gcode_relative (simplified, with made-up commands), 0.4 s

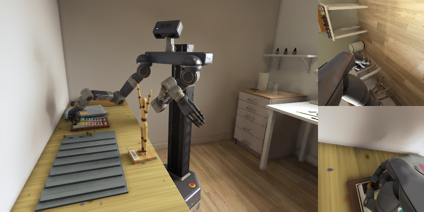R 557 -394 50, 0 1 -100, 39 -92 -1, 3, tips 17 34 106, 18 60 108, 6 45 63, -10 42 56, -22 42 51. L 199 342 186, -70 29 -65, -58 -76 29, 96, tips 15 12 123, 21 -106 124, 4 -106 125, -13 -107 122, -28 -104 102. Base. Camera 1057 883 533, -70 -66 -27, -69 72 1

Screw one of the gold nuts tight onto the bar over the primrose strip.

T1 G91 G1 X0.7 Y-0.1 Z-0.3 A0.0 B-0.3 C-0.2 S6.1
T1 M100 (thumb) -0.4 -8.1 2.9
T1 M100 (index) -1.6 8.3 3.0
T1 M100 (ring) 0.1 -1.6 0.2
T2 G91 G1 X0.3 Y0.1 Z-0.1
